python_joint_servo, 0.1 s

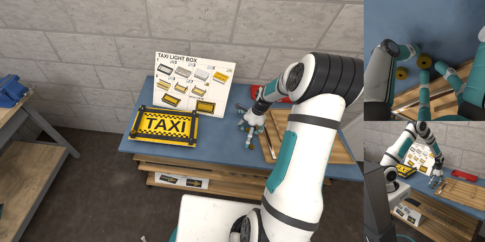R joints 9 41 102 0 37 74, 592 -81 15, 0 0 -100, 12 -99 0, 37, tips 0 -26 147, 113 -36 129, 16 22 147, -16 22 147, -113 -37 129. Torso joints 718. Base. Head 8 53. Camera 16 197 796, 59 8 -80, 14 -99 0
arm.servo_j([0.153, 0.718, 1.775, 0.002, 0.649, 1.294])
arm.gripper.move(0.037)
arm.move_thumb(0.000, -0.026, 0.147)
arm.move_index(0.113, -0.036, 0.129)
arm.move_middle(0.016, 0.022, 0.147)
arm.move_ring(-0.016, 0.022, 0.147)
arm.move_little(-0.113, -0.037, 0.129)
torso.move(0.718)
base.move(0.000, 0.000, 0.000)
head.move(0.140, 0.926)

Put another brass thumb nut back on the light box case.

arm.servo_j([0.153, 0.721, 1.775, 0.001, 0.648, 1.295])
arm.gripper.move(0.032)
arm.move_thumb(0.000, -0.022, 0.147)
arm.move_middle(0.014, 0.019, 0.147)
arm.move_ring(-0.014, 0.019, 0.147)
arm.move_little(-0.113, -0.036, 0.129)
head.move(0.138, 0.926)
